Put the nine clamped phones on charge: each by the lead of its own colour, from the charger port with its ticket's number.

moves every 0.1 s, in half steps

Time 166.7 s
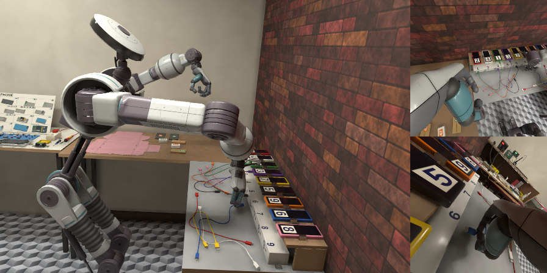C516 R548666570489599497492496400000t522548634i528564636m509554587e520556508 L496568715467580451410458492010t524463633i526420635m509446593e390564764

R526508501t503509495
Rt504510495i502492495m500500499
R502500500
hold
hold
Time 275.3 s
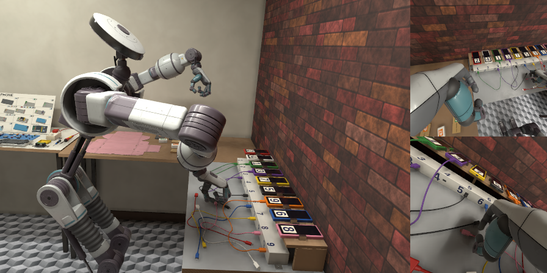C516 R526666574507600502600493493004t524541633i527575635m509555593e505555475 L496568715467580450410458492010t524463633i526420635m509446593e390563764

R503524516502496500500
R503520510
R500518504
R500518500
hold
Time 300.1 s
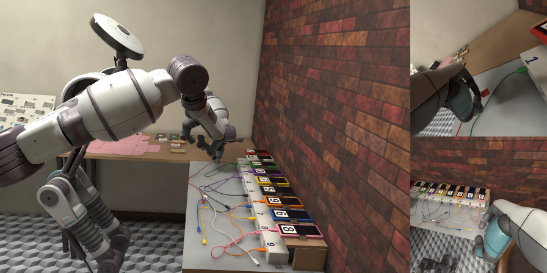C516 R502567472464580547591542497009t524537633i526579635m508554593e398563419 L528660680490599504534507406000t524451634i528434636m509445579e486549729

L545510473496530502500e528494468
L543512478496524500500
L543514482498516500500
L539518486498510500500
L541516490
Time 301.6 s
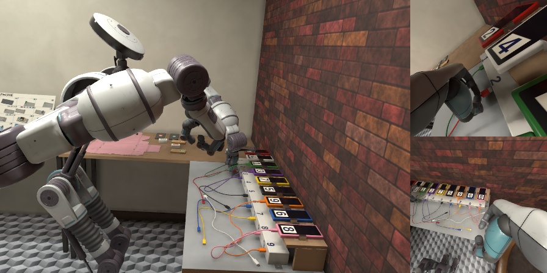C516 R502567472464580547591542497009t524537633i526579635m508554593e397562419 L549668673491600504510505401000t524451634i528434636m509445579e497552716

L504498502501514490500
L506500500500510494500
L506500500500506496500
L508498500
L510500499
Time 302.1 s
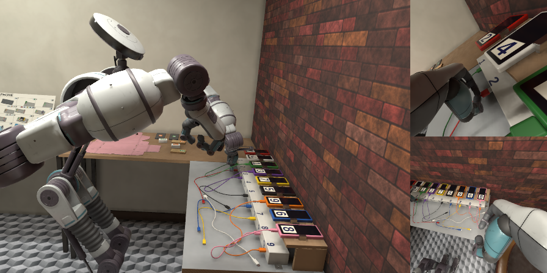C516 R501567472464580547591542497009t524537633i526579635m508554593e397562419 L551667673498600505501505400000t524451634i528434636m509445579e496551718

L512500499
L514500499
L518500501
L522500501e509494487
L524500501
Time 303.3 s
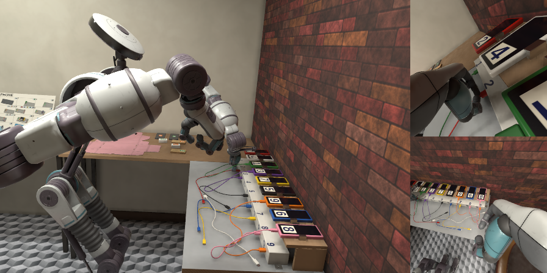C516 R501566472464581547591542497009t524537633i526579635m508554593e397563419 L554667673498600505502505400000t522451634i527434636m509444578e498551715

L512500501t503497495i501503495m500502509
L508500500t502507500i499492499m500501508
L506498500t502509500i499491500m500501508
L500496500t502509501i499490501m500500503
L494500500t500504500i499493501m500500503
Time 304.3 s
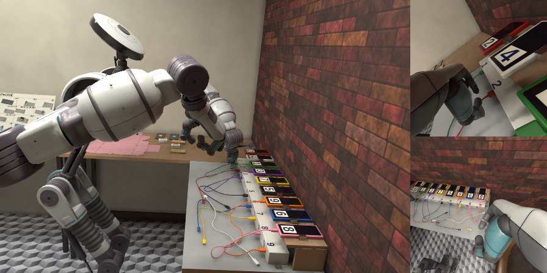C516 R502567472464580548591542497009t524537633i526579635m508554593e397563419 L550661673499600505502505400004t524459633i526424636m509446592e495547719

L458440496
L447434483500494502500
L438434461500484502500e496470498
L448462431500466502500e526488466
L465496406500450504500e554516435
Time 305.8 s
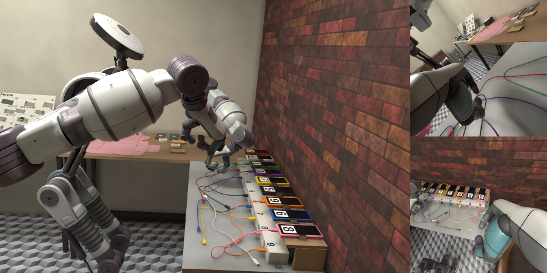C516 R502567472464580547591542497009t524537633i526579635m508554593e397562419 L526651624492600502593508464004t524459633i526425636m509446593e509556698

L482514425500438502500e502526496
L482512423498438502500e500524498
L482514421498440502500
L483514419500444502500
L484516425500452502500
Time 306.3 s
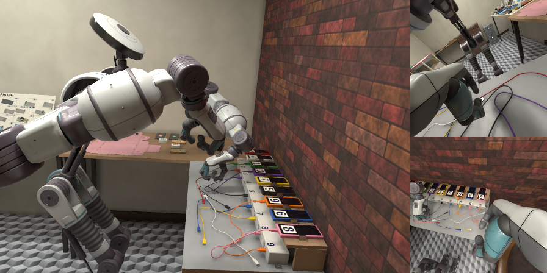C516 R501567472464580547591542497009t524537633i526579635m508554593e397562419 L520655601491600499597509524004t524459633i526425636m509446593e509562696

L484520435498460502500
L487530447498470502500
L490544457498478500500
L495548474498488500500
L499542490
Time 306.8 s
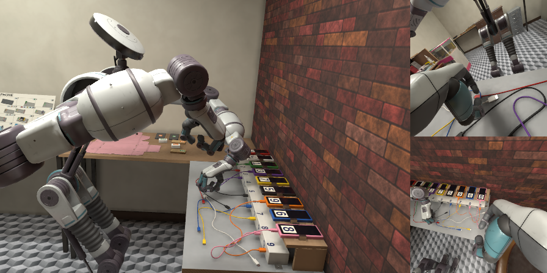C516 R501567472464580547591542497009t524537633i526579635m508554593e397562419 L517662589490599498588510546004t524459633i526425636m509446593e510569692

L500526496
hold
hold
hold
L496510506498498500500
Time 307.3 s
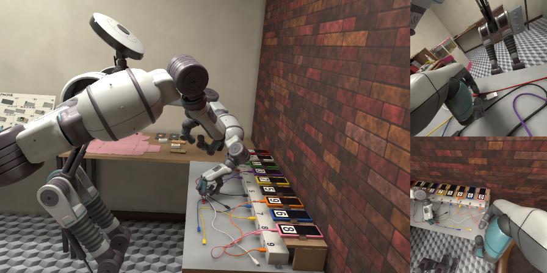C516 R501567472464580547591542497009t524537633i526579635m508554593e397562419 L517667588490599497588510547004t524459633i526425636m509446593e510571692

L495520510498496500500
L495522510
L498518506e500502500
L500518502
L500516500
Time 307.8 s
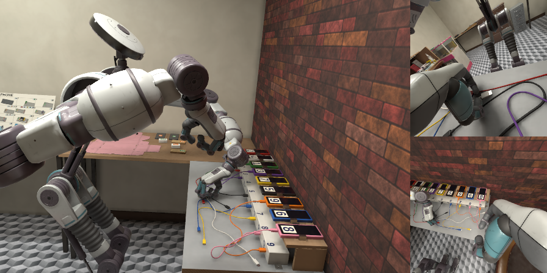C516 R501567473464580547591542497009t524537633i526579635m508554593e397562419 L516672590490599496587511548004t524459633i526425636m509446593e509573693

hold
hold
L500502500
Lt500499500
Li500502500
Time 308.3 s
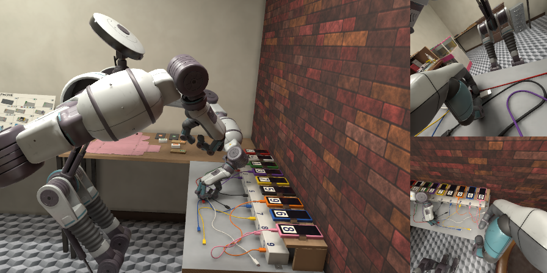C516 R501567472464580547591542497009t524537633i526579635m508554593e397562419 L516673590490599496587511548003t524459633i526425635m509446593e509573693

L502500500t500496500i500505500
L502498498t500496500
Lt500496500i501505500
Lt500496500i501505500
Li501505500
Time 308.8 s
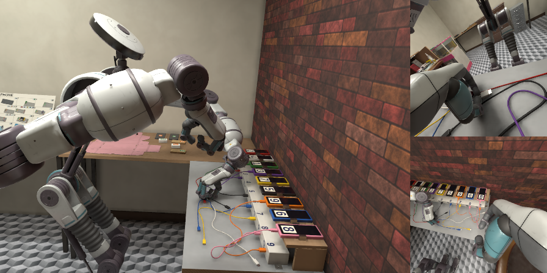C516 R501567472464580547591542497009t524537633i526579635m508554593e397562419 L517673589490599496587511548000t524454633i528432636m509446593e510573693

Lt500496500i500505500
Lt500496500i500505499
Lt501497498i501504498
Lt502488493i502511493m500500497
Lt503481489i504518488m500501496
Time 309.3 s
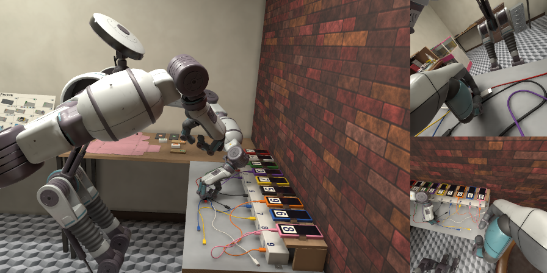C516 R501567472464580547591542497009t524537633i526579635m508554593e397562419 L517672589490599496587511548000t524453634i528435636m509446592e510573693

Lt504477486i505521485
Lm500500496
L500498500t504477485i505522484m500500496
L500488502t504476485m500500496
L500476504t504476484m500500496
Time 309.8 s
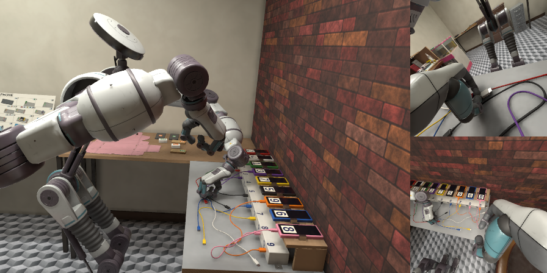C516 R502567472464580547591542497009t524537633i526579635m508554593e397562419 L517672589490599496587511548000t524452634i528435636m509447585e509573693

L497466510m500500496
L491462521i505523483m500500496
L482472541500506500500m500499497
L473488564500512498500
L470496576500518498500
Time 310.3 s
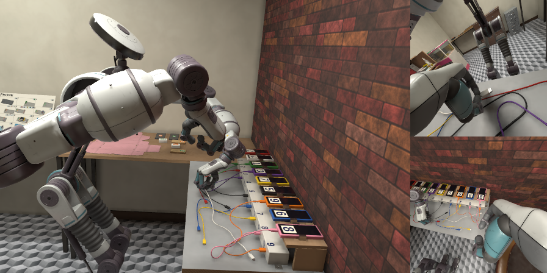C516 R501567472464580548591542497009t524537633i526579635m508554593e397562419 L512664600491600496590510543000t524452634i528435636m509446580e506567702

L474496580500520498500m500498498
L478496577500522500500e474482545
L480496579502524500500e478480537
L482496579502526498500e476480537
L482496579502528498500
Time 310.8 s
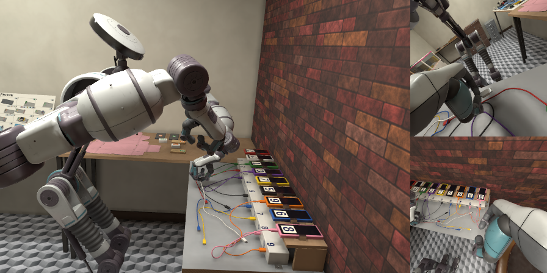C516 R502567472464580548591542497009t524537633i526579635m508554593e397562419 L507663620492600497596508525000t524452634i528435636m509444578e498563715

L484494581502528498500
L486494581502528498500
L486496581502528498500
L488498581502528498500e472480534
L493498583504528498500
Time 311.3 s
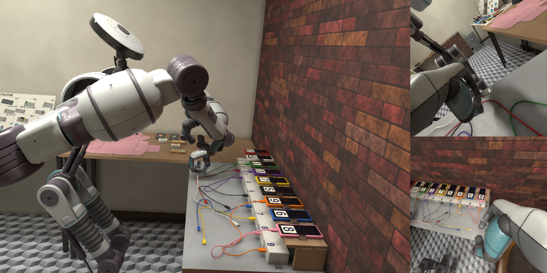C516 R501567472464580548591542497009t524537633i526579635m508554593e397562419 L502662644495600499600505497000t524452634i528435636m509444578e489559726

L493498583504526498500
L495498582502524500500
L497500582502524500500
L496500580504522498500e464482534
L496500576504518498500e464482532
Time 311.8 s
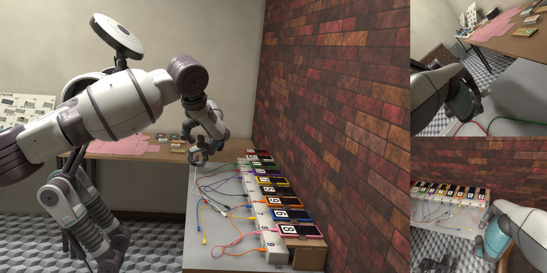C516 R501567473464580548591542497009t524537633i526579635m508554593e397563419 L501661666496600501597504476000t524452634i528435636m509444578e479556736

L497500562502512500500
L498500544502508500500
L501500524
L502500508
hold
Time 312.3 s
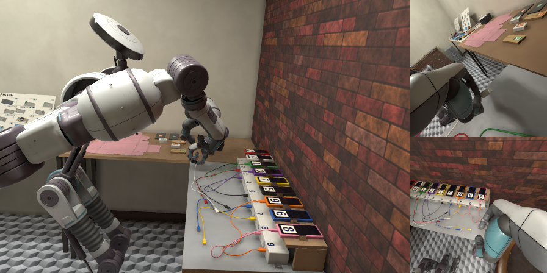C516 R501567472464580547591542497009t524537633i526579635m508554593e397563419 L501661674496600501596504471000t524452634i528435636m509444578e473554740

hold
L505498480502506500500
L510498459500512500500
L517498443500518502500
L518498435500524504500e563498442
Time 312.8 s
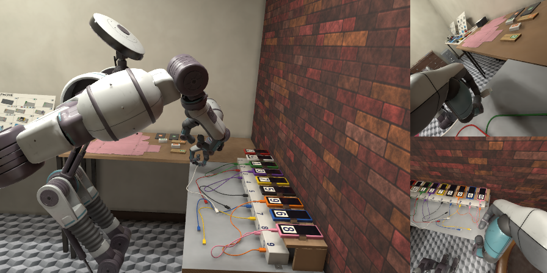C516 R501567473464580547591542497009t524537633i526579635m508554593e397562419 L503661665496600502592505461000t524452634i528435636m509444578e480555735

L518496431500528504500e566496434
L518496431498530502500e562496432
L518498433498532502500
L520496435498534502500
L521496437498536502500
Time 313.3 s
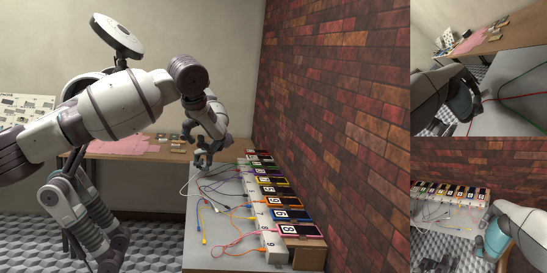C516 R501567472464580547591542497009t524537633i526579635m508554593e397562419 L508660649494600503578507438000t524452634i528435636m509444578e497554717

L525498441498536502500
L531500444498534502500
L537502448498534502500
L542502456498534502500
L546504459498534502500e529494444
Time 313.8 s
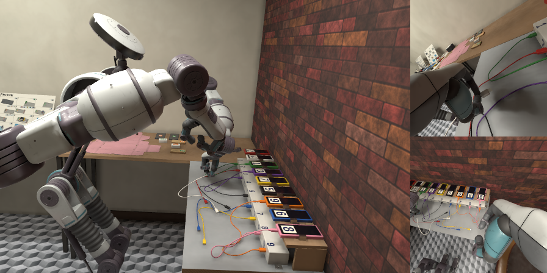C516 R501567472464580547591542497009t524537633i526579635m508554593e397562419 L517660634492600503554507416000t524452634i528435636m509444578e508555700

L550506463496532502500e525492447
L552506465496530502500
L548504469498528500500
L547506473498526500500
L547506479498522500500
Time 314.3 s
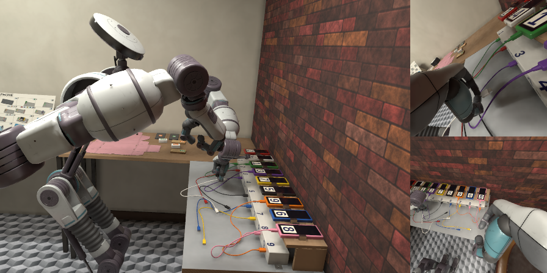C516 R501567472464580547591542497009t524537633i526579635m508554593e397562419 L530662625490599504528506404000t524452634i528435636m509444578e513554687

L545508483498518500500
L545512487498516500500
L547514489498514500500
L546514491498510498500
L544514494
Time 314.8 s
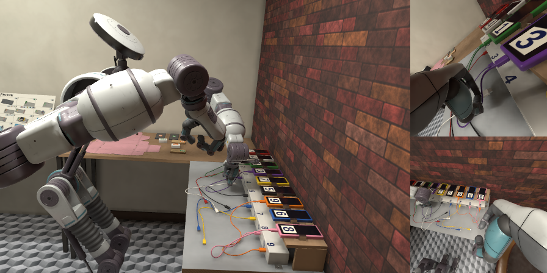C516 R502567472464580547591542497009t524537633i526579635m508554593e397562419 L544665622489599503514505401000t524452634i528435636m509444578e515555681

L540514494500502500500
L532512496
L518508499
L506502500
hold
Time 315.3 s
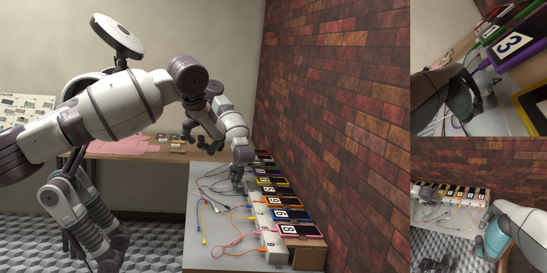C516 R502567472464580547591542497009t524537633i526579635m508554593e397562419 L550668621489599504514505401000t524452634i528435636m509444578e516558678

L500498500500500498500
L500500500500502498500
L504500500502506496500
L508498498504510496500
L510496497504512496500
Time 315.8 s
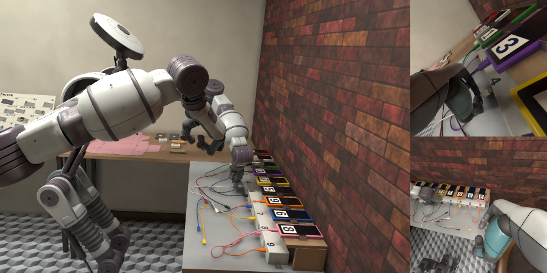C516 R502567472464580547591542497009t524537633i526579635m508554593e397562419 L551667621491600505510506401000t524452634i528435636m509444578e517557677

L508496500502510496500
L508498500502504496500
L510500501
L512500501
L514500501
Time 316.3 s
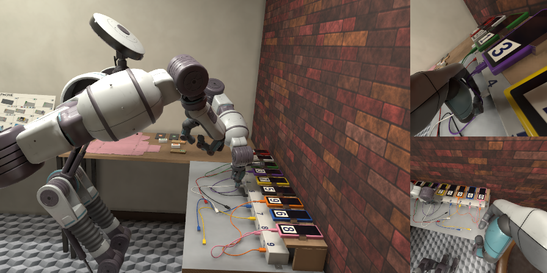C516 R501567472464580547591542497009t524537633i526579635m508554593e397562419 L553667621494600507505507400000t524452634i528435636m509444578e517556676

L518500499
L522500501
L526498501
L528498500
L524500501
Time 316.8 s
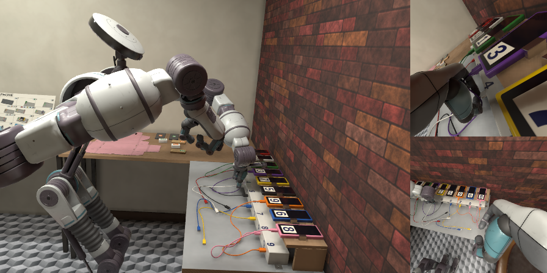C516 R501566472464581547591542497009t524537633i526579635m508554593e397562419 L556667621494600507505507400000t522452634i528435636m509444578e517557674

L522498501e502492494
hold
hold
L516498501t506476484
L512500499t505483489i504516488m500501503
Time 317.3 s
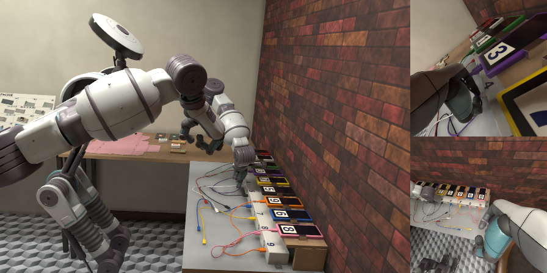C516 R501566472464581547591542497009t524537633i526579635m508554593e397563419 L556667621494600507506507400000t522452634i528435636m509444578e517556674

L508500500t503497496i501501495m500501507
L502500500t502507499i499490499m500502511
L498498500t502509500i498488500m500500508
L494496500t502511501i498488501m499500507
L486496501t500505501i499494501m499500505
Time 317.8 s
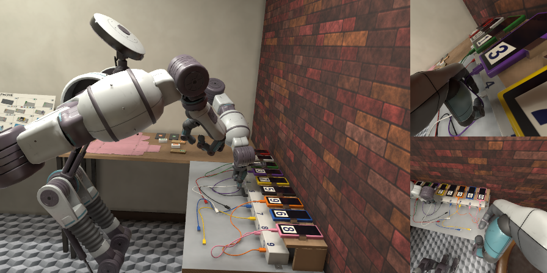C516 R502567472464580547591542497009t524537633i526579635m508554593e398563419 L555667621494600507506507400005t524460633i526423635m509445589e517555675

L480492501t500501500i500499500
L472484502i500501500
L460480500i500502500
L444482499
L432482500
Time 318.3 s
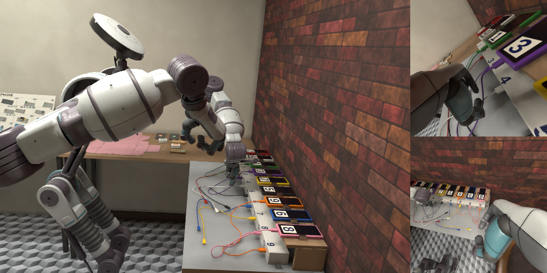C516 R502567472464580548591542497009t524537633i526579635m508554593e397563419 L544663621495600507505507400006t524461633i526423635m508446593e516553679

L424460500
L423436492500504502500e491456521
L440436463500516500500e499452490
L460452432500530500500e510464457
L477478415498544500500e515478439
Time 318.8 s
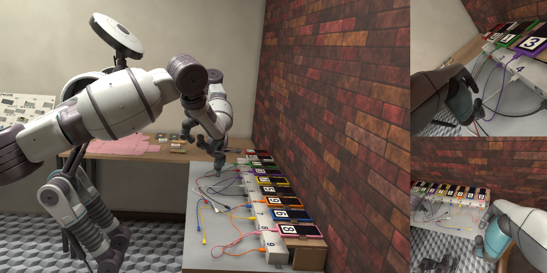C516 R501567473464580547591542497009t524537633i526579635m508554593e397562419 L528649611497600507489506401006t524461633i526423635m508446593e515543678

L487500415498554498500
L492508422498558496500
L492508428498560496500
L492508430498560494500
L492508428500558494500
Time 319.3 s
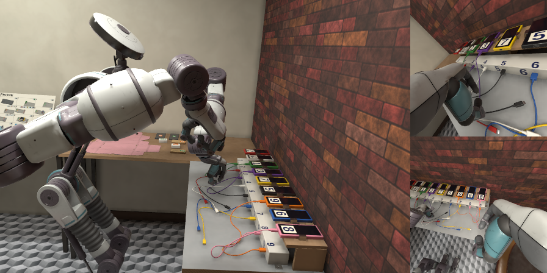C516 R501567473464580547591542497009t524537633i526579635m508554593e397562419 L526651591503600506439507421006t524461633i526423635m508446593e519540662

L492510426500556494500
L492512426500554496500
L492520436500548496500e504522472
L495528446500538496500e507540486
L498544462498524498500e508554492
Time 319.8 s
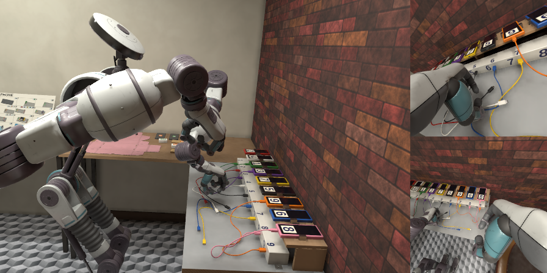C516 R501567472464580547591542497009t524537633i526579635m508554593e397562419 L524657573509600504412510454006t524461633i526423635m508446593e520543651

L499552476498514498500e504576502
L499550488e502570508
L502544496
L500528500
hold
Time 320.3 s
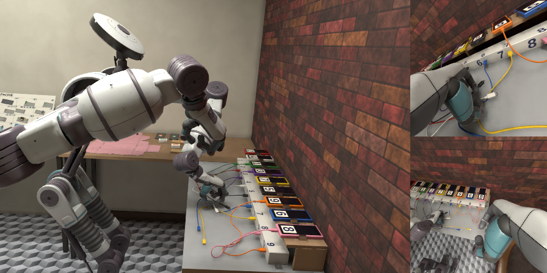C516 R502567472464580547591542497009t524537633i526579635m508554593e397562419 L524667571509599504410510457006t524461633i526423635m508446593e521557650

hold
hold
L504504494498500504500t500499500i500502500
L507508488496498508500t500499499i500502499
L507510486497496510500t501494497i501506497m500500497
L505512488t500501500i500501500m501500500
